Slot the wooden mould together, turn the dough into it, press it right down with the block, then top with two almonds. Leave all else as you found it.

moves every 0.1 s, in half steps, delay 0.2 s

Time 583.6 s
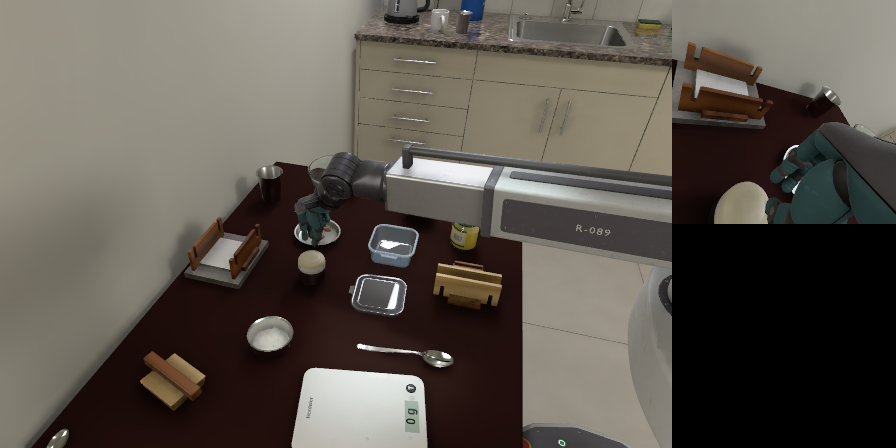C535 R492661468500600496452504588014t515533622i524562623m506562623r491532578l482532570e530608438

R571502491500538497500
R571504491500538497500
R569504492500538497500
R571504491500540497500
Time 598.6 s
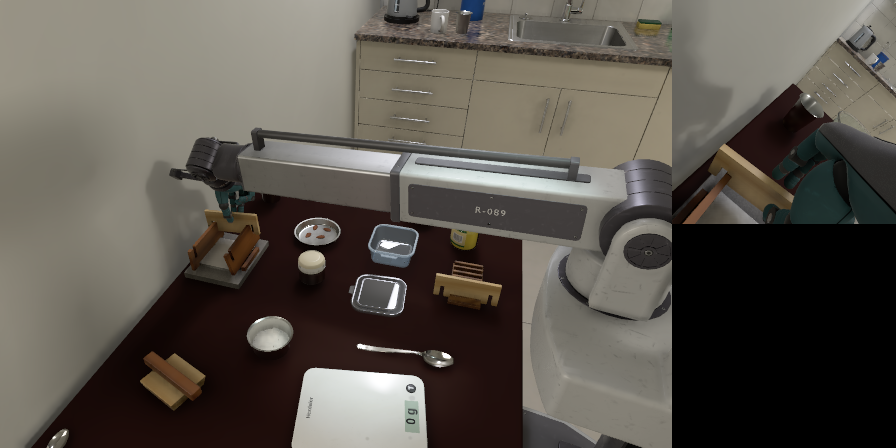C535 R442660493499600499523501597029t515526622i524569624m506569623r492530573l482531564e463609456

Rt500489500i500510500m500511500r500501502l500501502
Rt500489500i500510500m500511500l500501503
Rt500492500i500508500m500508500r500500501
hold
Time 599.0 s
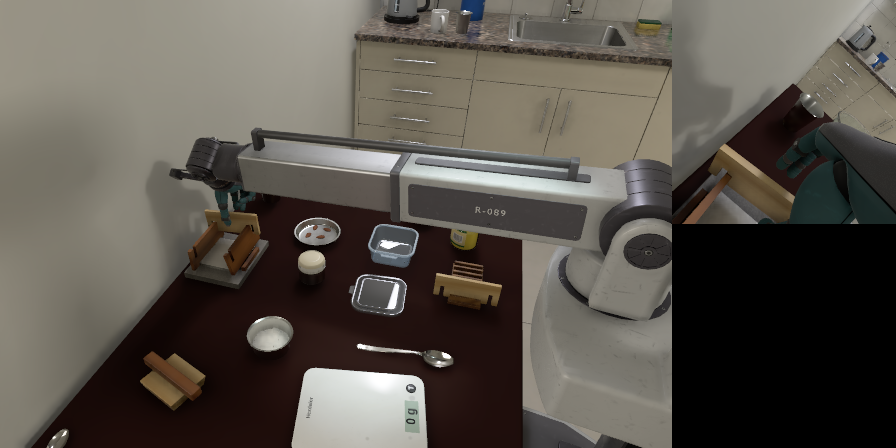C535 R442660493499600499523501597056t515512622i524583623m506583623r492531577l482532568e463609456

hold
hold
hold
R501490502
R501472502
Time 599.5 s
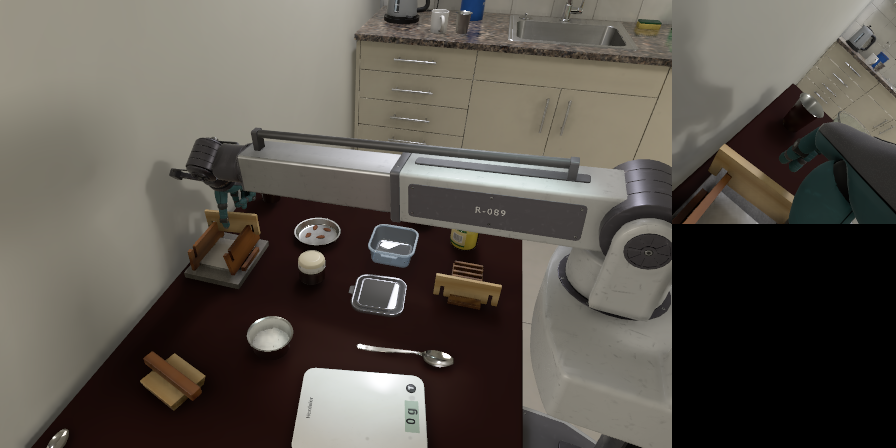C535 R442660493499600499523501597071t515504622i524591623m506591623r492531579l482532570e463609456

R500462500500498500500
R498464501500490500500
R498476501500480500500
R500488500500472500500
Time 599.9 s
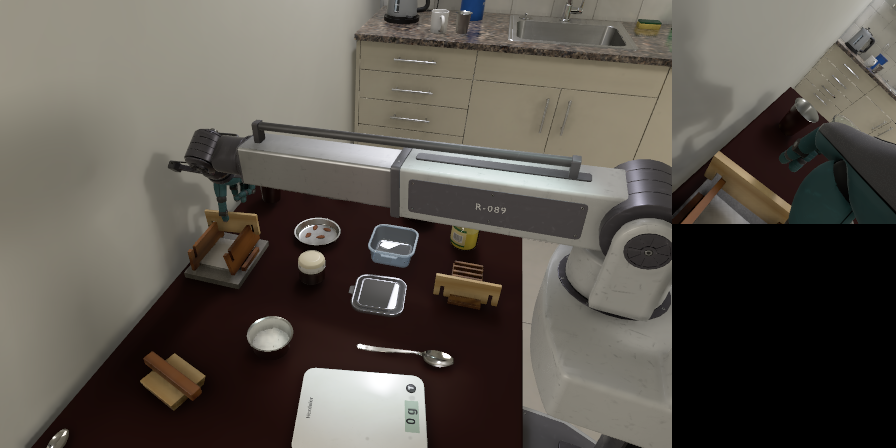C535 R442655493499600499522501598071t515504622i524591623m506591623r492531579l482532570e464605456

R500496500500466500500
R500500500501462502500
R500500500501462502500
R502500499501462502500
